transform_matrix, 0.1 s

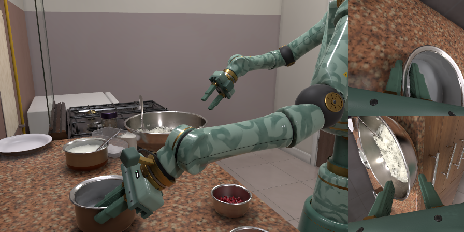R 498 13 1032, 38 66 -64, -33 -56 -76, 42. L 465 713 960, 72 36 -60, 63 -71 33, 14. Camera 115 1116 1282, 42 -87 -25, -90 -43 -1
right matrix: 0.865 -0.328 0.381 0.498 -0.502 -0.555 0.663 0.013 -0.006 -0.765 -0.645 1.032; gripper: 0.042
left matrix: 0.308 0.627 0.716 0.465 0.608 -0.708 0.358 0.713 0.732 0.325 -0.599 0.960; gripper: 0.014

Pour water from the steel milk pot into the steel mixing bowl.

right matrix: 0.865 -0.328 0.380 0.498 -0.502 -0.556 0.662 0.013 -0.006 -0.763 -0.646 1.032
left matrix: 0.308 0.626 0.717 0.464 0.607 -0.709 0.358 0.713 0.733 0.325 -0.598 0.959; gripper: 0.013
